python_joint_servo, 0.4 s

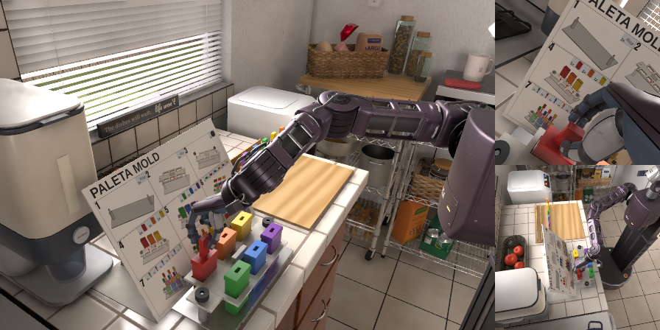R joints 95 -9 -101 65 59 -72 100, 582 174 142, 7 18 -98, 97 -24 2, 23, tips 12 21 104, 19 57 105, 5 57 105, -9 34 55, -19 33 49. Torso joints 729. Base. Camera 353 724 643, 22 -85 -48, -96 -27 3
arm.servo_j([1.652, -0.157, -1.765, 1.140, 1.037, -1.264, 1.748])
arm.gripper.move(0.023)
arm.move_thumb(0.012, 0.021, 0.104)
arm.move_index(0.019, 0.057, 0.105)
arm.move_middle(0.005, 0.057, 0.105)
arm.move_ring(-0.009, 0.034, 0.055)
arm.move_little(-0.019, 0.033, 0.049)
torso.move(0.729)
base.move(0.000, 0.000, 0.000)

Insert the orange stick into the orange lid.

arm.servo_j([1.711, -0.106, -1.721, 1.205, 1.070, -1.317, 1.722])
arm.gripper.move(0.025)
arm.move_index(0.019, 0.058, 0.105)
arm.move_middle(0.005, 0.058, 0.105)
arm.move_little(-0.017, 0.033, 0.050)
